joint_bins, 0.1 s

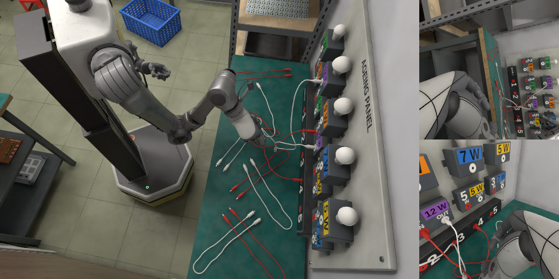R joints 15 2 15 135 -34 -112 78, 469 -451 1039, 59 1 -81, -15 -98 -12, 11, tips 17 31 122, 18 70 123, 7 47 80, -11 43 71. L joints -43 23 -15 126 110 -39 16, 238 85 878, 10 -96 27, -90 3 44, 11, tips 16 -31 123, 18 -70 124, 7 -47 80, -11 -44 71. Torso joints 796. Base. Camera 140 -790 1868, 16 42 -90, 92 -39 -2

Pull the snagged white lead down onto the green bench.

124 132 127 131 139 129 121 26 128 128 128 128 128 128 128 128 128 128 128 128 128 128 128 128 128 128 128 27 128 128 128 128 128 128 128 128 128 128 128 128 128 128 128 128
